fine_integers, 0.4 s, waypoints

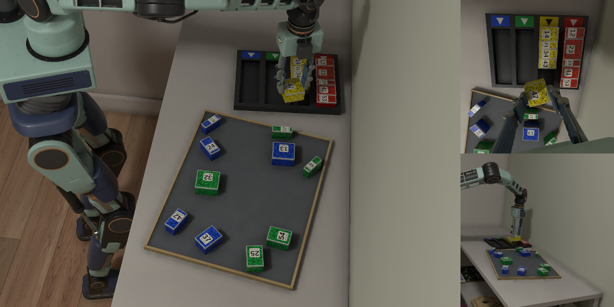R 577 -178 101, -1 0 -100, 100 -2 -1, 49. Base. Camera 113 -1249 1288, 17 59 -79, 97 -25 2
57677,-17813,10094,-22361,-22002,134,4917,0,0,0

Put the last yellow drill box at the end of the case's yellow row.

61008,-16132,8609,-25344,-18613,-3,4328,2,8,5
